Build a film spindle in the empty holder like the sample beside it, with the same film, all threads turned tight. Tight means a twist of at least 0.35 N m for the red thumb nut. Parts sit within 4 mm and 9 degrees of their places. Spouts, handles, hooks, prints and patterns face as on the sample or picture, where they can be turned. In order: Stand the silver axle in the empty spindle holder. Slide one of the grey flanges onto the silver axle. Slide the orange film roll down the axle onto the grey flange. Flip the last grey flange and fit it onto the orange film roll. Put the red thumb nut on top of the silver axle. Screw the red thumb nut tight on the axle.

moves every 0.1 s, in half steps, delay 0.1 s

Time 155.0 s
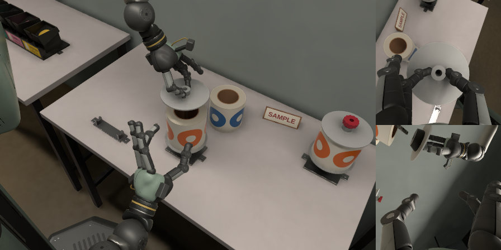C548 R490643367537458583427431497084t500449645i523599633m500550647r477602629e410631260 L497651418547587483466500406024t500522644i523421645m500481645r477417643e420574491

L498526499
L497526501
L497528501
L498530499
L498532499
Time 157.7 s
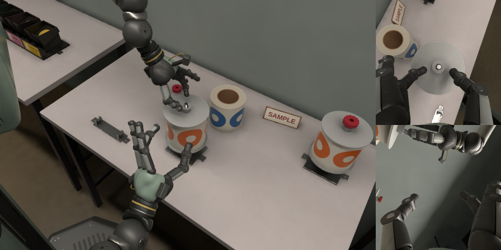C548 R490643367537458583427431497084t500449645i523599633m500550647r477602629e410631260 L494660420548586485467502406050t500534645i523408638m500467646r477405636e418579492

L481428559498492513500
L488440576499490517500i500496497r500497497
L494456586499488520500r500497497
L497476594501486521500
L496500596501484521500r500496496
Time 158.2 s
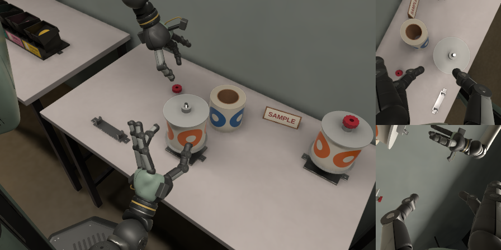C548 R490643367537458583427431497084t500449645i523599633m500550647r477602629e410631260 L489643437538592488475498403058t500539645i523397629m500463647r477400632e410566498

L498520597501484521500
L496536591502486519500r500497497
L495552584503486517500
L497562576503488517500e514512493
L497568572502488514500r500497498e517516493
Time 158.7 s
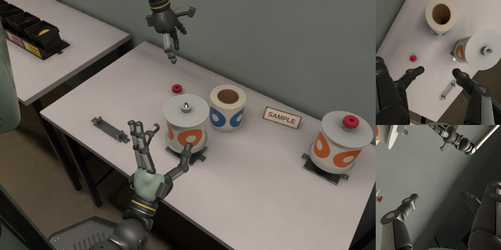C548 R490643367537458583427431497084t500449645i523599633m500550647r477602629e410631260 L488650463522597493490495401058t500539645i523398629m500463647r477400632e407566499

L499572568503488512500
L497578563503490512500r500497497
L497580558504490511500
L497584554505490509500r500499499
L497588547505492509500
